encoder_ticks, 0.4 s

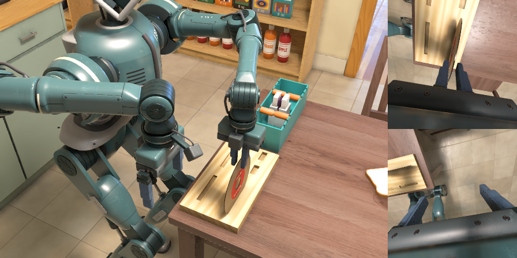R joints -15 124 24 107 -57 86 -153, 388 -357 299, 0 0 -100, 0 -100 0, 110. L joints 104 -6 -102 68 -72 83 -20, 461 -103 176, 0 0 -100, 100 -2 0, 16. Torso joints 321. Base. Camera 729 -871 929, -36 69 -62, 89 46 -1
1878,3462,2323,3263,1403,3027,312,110,3229,1975,887,2819,1227,2990,1823,16,321,0,0,2048

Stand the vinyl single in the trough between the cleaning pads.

1878,3462,2323,3263,1402,3027,312,110,3223,1976,883,2821,1223,2983,1824,16,321,0,0,2048
